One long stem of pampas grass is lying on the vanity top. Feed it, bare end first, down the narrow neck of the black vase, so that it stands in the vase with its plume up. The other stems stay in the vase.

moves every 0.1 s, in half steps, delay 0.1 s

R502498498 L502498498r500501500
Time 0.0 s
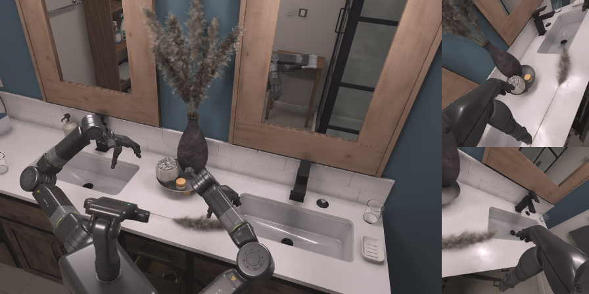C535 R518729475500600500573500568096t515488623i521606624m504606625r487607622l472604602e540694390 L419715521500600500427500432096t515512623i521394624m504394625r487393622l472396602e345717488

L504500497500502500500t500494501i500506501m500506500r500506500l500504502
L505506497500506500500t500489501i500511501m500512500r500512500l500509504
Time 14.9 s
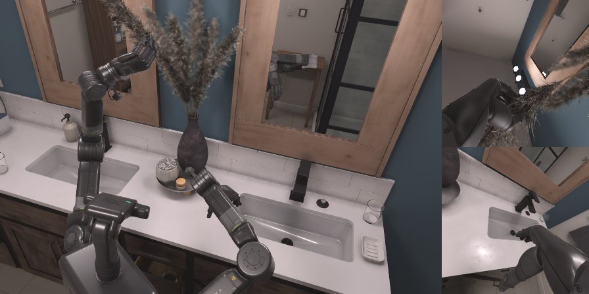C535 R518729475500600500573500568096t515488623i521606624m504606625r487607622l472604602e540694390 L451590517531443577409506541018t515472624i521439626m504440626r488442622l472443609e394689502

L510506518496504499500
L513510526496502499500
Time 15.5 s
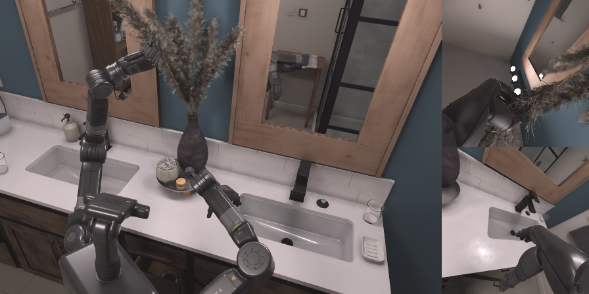C535 R518729475500600500573500568096t515488623i521606624m504606625r487607622l472604602e540694390 L455594527531448580409509542018t515472624i521439626m504440626r488442622l472443609e396691503

L517506531494496501500
L515506534492494500500
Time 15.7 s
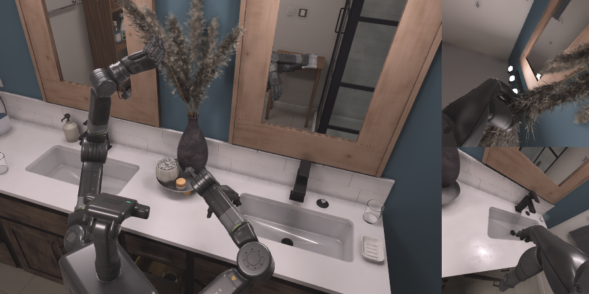C535 R518729475500600500573500568096t515488623i521606624m504606625r487607622l472604602e540694390 L457595531530451582409510540018t515472624i521439626m504440626r488442622l472443609e396691503

L518506537490492500500
L520508539489490498500
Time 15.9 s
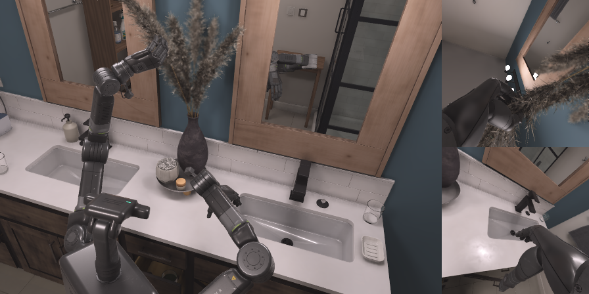C535 R518729475500600500573500568096t515488623i521606624m504606625r487607622l472604602e540694390 L459596535528453584408511537018t515472624i521439626m504440626r488442622l472443609e398690503

L523512540489488498500
L523518544487484497500
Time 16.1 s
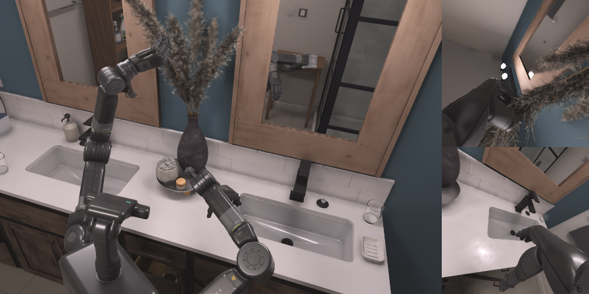C535 R518729475500600500573500568096t515488623i521606624m504606625r487607622l472604602e540694390 L461597540524457587406513533018t515472624i521439626m504440626r488442622l472443609e400690503

L526528546487478495500
L525540544486474493500
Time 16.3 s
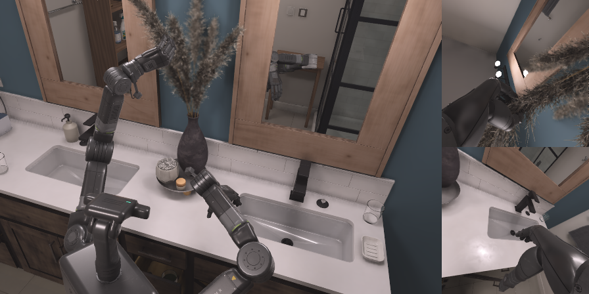C535 R518729475500600500573500568096t515488623i521606624m504606625r487607622l472604602e540694390 L463601546517461591404516525018t515472624i521439626m504440626r488442622l472443609e402691503

L526554539488470490500
L523564534492466489500
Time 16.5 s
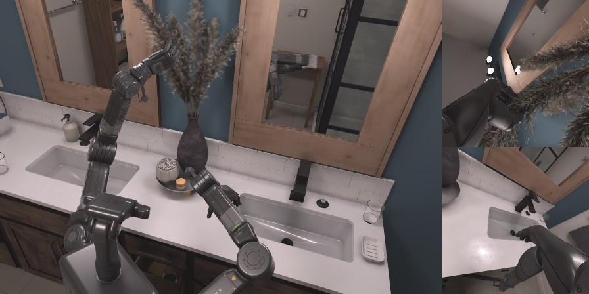C535 R518729475500600500573500568096t515488623i521606624m504606625r487607622l472604602e540694390 L465606550506465593403520514018t515472624i521439626m504440626r488442622l472443609e404693505

L520572527494466489500
L517570521495468487500
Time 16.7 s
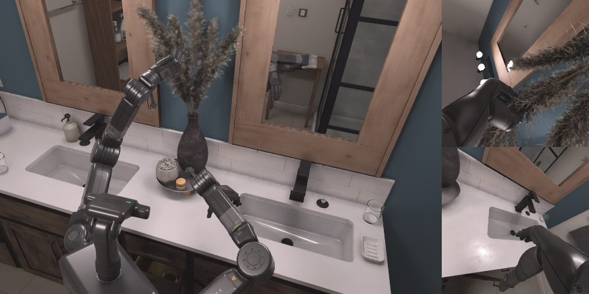C535 R518729475500600500573500568096t515488623i521606624m504606625r487607622l472604602e540694390 L468616555490468594403525498018t515472624i521439626m504440626r488442622l472443609e405698507

L517570521495468487500
L517568521496468489500e520528510
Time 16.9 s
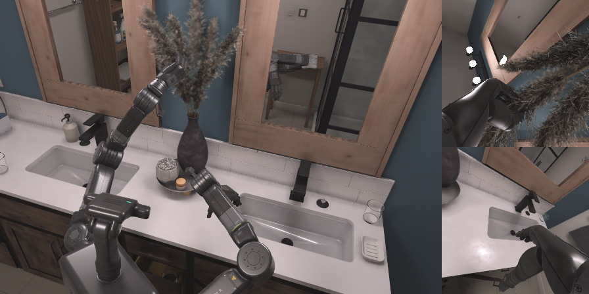C535 R518729475500600500573500568096t515488623i521606624m504606625r487607622l472604602e540694390 L468622557480470593405529489018t515472624i521439626m504440626r488442622l472443609e407702509

L517566523494468491500
L517562525492472491500
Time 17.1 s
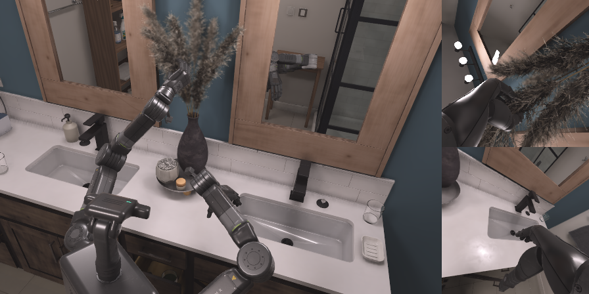C535 R518729475500600500573500568096t515488623i521606624m504606625r487607622l472604602e540694390 L470630559469472591408532478018t515472624i521439626m504440626r488442622l472443609e410704509

L518556529493478493500
L517550531491486498500
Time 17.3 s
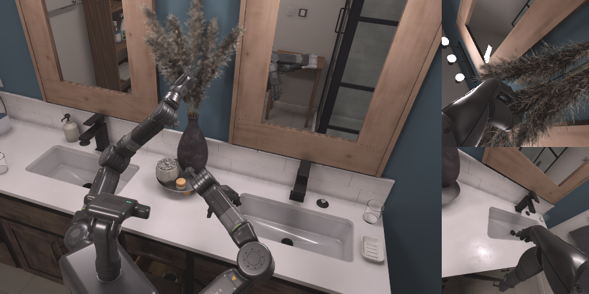C535 R518729475500600500573500568096t515488623i521606624m504606625r487607622l472604602e540694390 L472638564459477588411534468018t515472624i521439626m504440626r488442622l472443609e413707510

L515544532490492502500
L512538528491498504500
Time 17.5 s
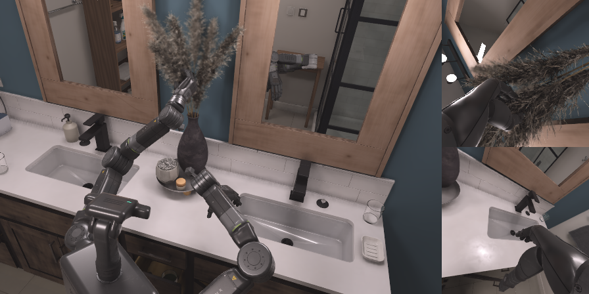C535 R518729475500600500573500568096t515488623i521606624m504606625r487607622l472604602e540694390 L473642566458479588412532466018t515472624i521439626m504440626r488442622l472443609e414709510

L511534524491500504500
L511530522491502504500
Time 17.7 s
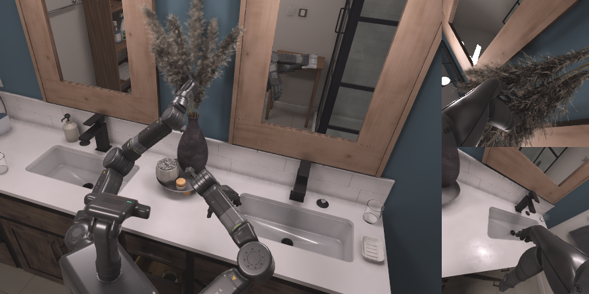C535 R518729475500600500573500568096t515488623i521606624m504606625r487607622l472604602e540694390 L474647570458482589411529464018t515472624i521439626m504440626r488442622l472443609e415710510

L510528520491502504500
L510526518493502504500
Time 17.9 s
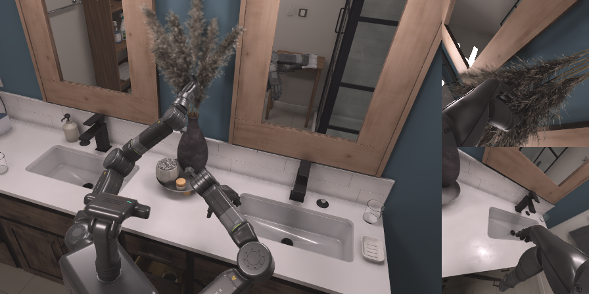C535 R518729475500600500573500568096t515488623i521606624m504606625r487607622l472604602e540694390 L475650573459484590411527464018t515472624i521439626m504440626r488442622l472443609e415711511

L507520513495502503500
L504514507495500503500
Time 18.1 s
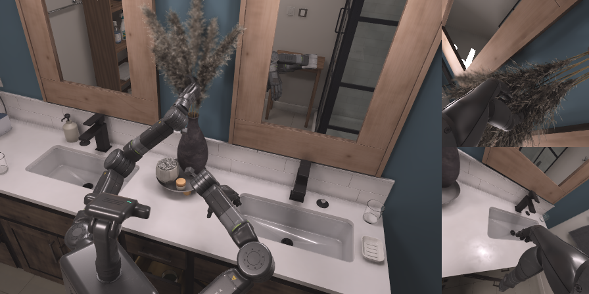C535 R518729475500600500573500568096t515488623i521606624m504606625r487607622l472604602e540694390 L476652575460486590410525464018t515472624i521439626m504440626r488442622l472443609e415712511

L500504502
L502500498
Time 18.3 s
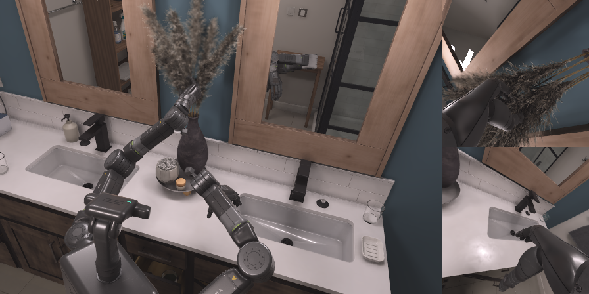C535 R518729475500600500573500568096t515488623i521606624m504606625r487607622l472604602e540694390 L476653575459486590410524463018t515472624i521439626m504440626r488442622l472443609e416712511

hold
hold
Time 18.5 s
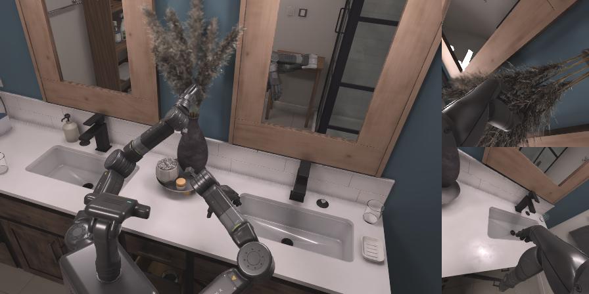C535 R518729475500600500573500568096t515488623i521606624m504606625r487607622l472604602e540694390 L476653575459486590410524463018t515472624i521439626m504440626r488442622l472443609e416712511

hold
hold
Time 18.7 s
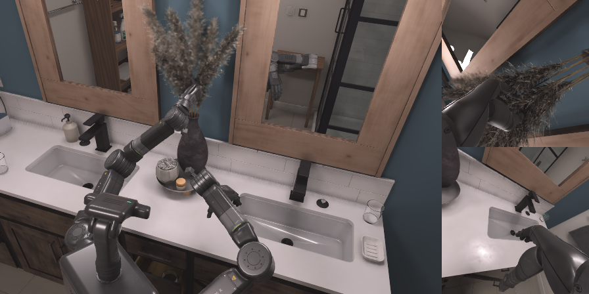C535 R518729475500600500573500568096t515488623i521606624m504606625r487607622l472604602e540694390 L476653575459486590410524463018t515472624i521439626m504440626r488442622l472443609e416712511

hold
L499494496
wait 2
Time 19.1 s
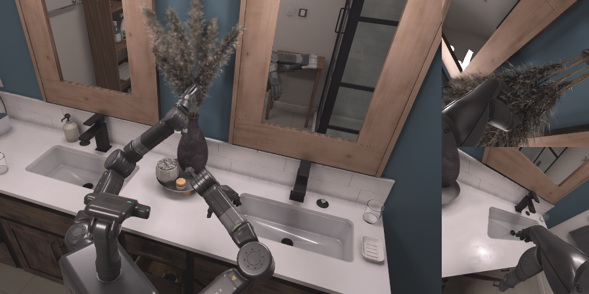C535 R518729475500600500573500568096t515488623i521606624m504606625r487607622l472604602e540694390 L476653575459486590410524463018t515472624i521439626m504440626r488442622l472443609e416712511

hold
Lt499489497
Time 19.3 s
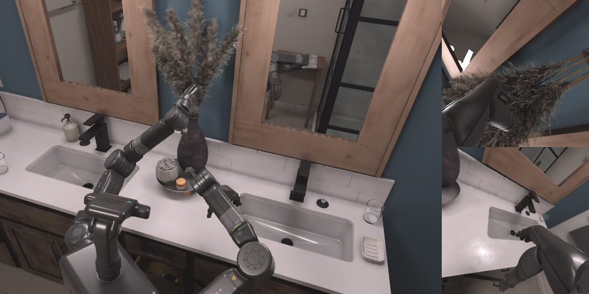C535 R518729475500600500573500568096t515488623i521606624m504606625r487607622l472604602e540694390 L476653575459486590410524463018t515472624i521439626m504440626r488442622l472443609e416712511

L501496496t499495499i500503499m500501499r500501499
L504496497t500501500i500499500m500499500r500499500
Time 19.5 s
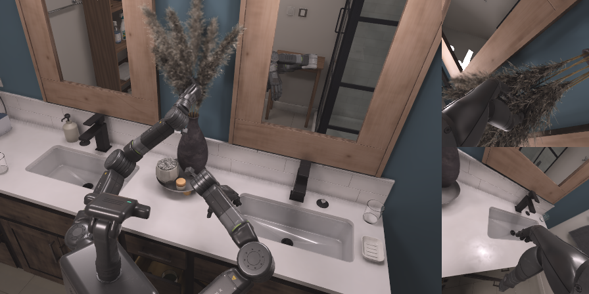C535 R518729475500600500573500568096t515488623i521606624m504606625r487607622l472604602e540694390 L476653575459486590410524463018t515472624i521439626m504440625r488442622l472443609e416712511

L504496497l500499500
L504496497t500501500i500498500m500498500r500498500l500498500
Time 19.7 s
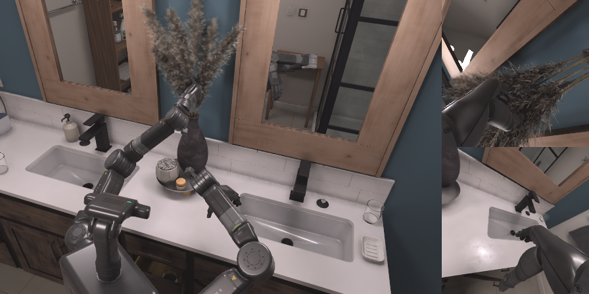C535 R518729475500600500573500568096t515488623i521606624m504606625r487607622l472604602e540694390 L477653575459486590410524463020t515473624i521438626m504439625r488442622l472443609e416712511

Lt500502500i500498500m500498500r500497500l500497500
L501496496t500503500i500496500m500496500r500496500l500496500
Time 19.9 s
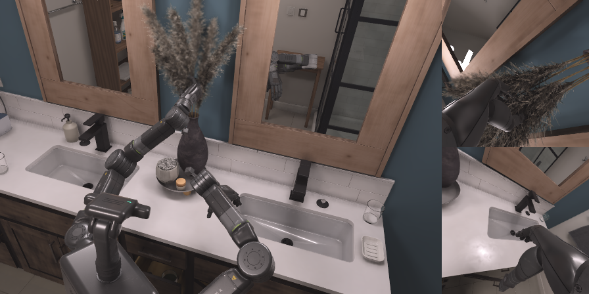C535 R518729475500600500573500568096t515488623i521606624m504606625r487607622l472604602e540694390 L477653575459486590410524463022t515474624i521436626m504438625r488440622l472441609e416711511

L498496490t500504500i500495500m500493500r500491500l500492500
L496496480500502500500t500501500l500489500
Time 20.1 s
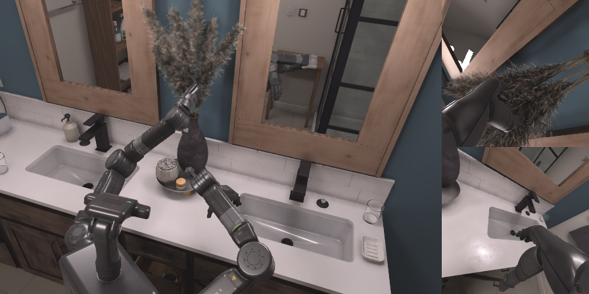C535 R518729475500600500573500568096t515488623i521606624m504606625r487607622l472604602e540694390 L477652575459486590410524463027t515476624i521434626m504435625r488436622l472437609e416711511

L493498465500504500500t500499500m500497500
L490498451500504500500t500498500
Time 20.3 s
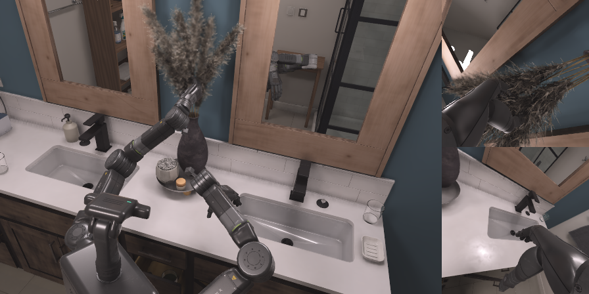C535 R518729475500600500573500568096t515488623i521606624m504606625r487607622l472604602e540694390 L477652573460486591410524464030t515477624i521432626m504432625r488432622l472432609e415712511

L488498441500506500500l501499500e472504504
L485498436500510500500e470502504
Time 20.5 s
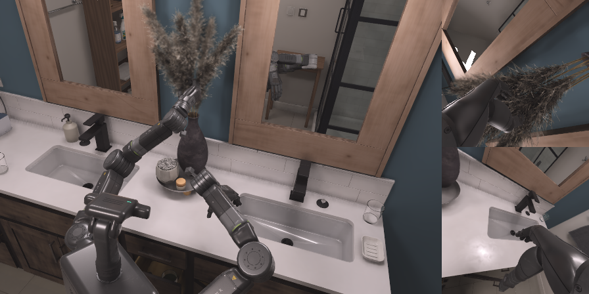C535 R518729475500600500573500568096t515488623i521606624m504606625r487607622l472604602e540694390 L476653568462486591409524466029t515475624i521432626m504432625r488431622l472429609e413712511

L479500427500514498500e466506505
L476504425500516498500e460508504
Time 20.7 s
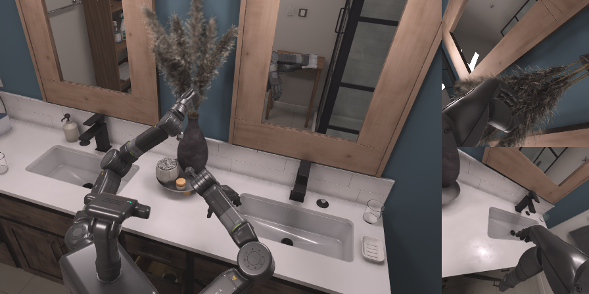C535 R518729475500600500573500568096t515488623i521606624m504606625r487607622l472604602e540694390 L474653561466486593408524470029t515475624i521432626m504432625r488431622l473429609e409713512

L472506424500518500500
L470508424500520500500
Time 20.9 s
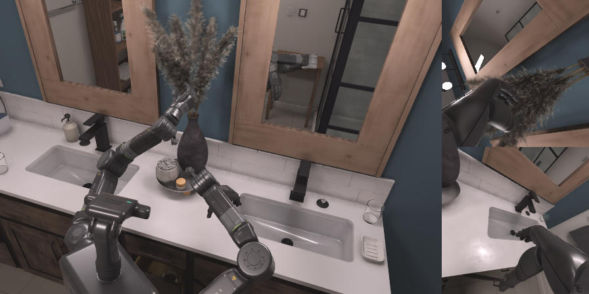C535 R518729475500600500573500568096t515488623i521606624m504606625r487607622l472604602e540694390 L471654552474486595406524478029t515475624i521432626m504432625r488431622l473429609e404714512

L472508432500520500500
L477506446500518500500
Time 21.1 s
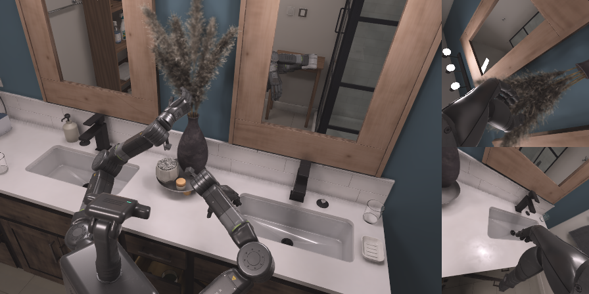C535 R518729475500600500573500568096t515488623i521606624m504606625r487607622l472604602e540694390 L469655546479486597405525483029t515475624i521432626m504432625r488431622l473429609e399715512

L484504462500514500500
L491502475500508500500
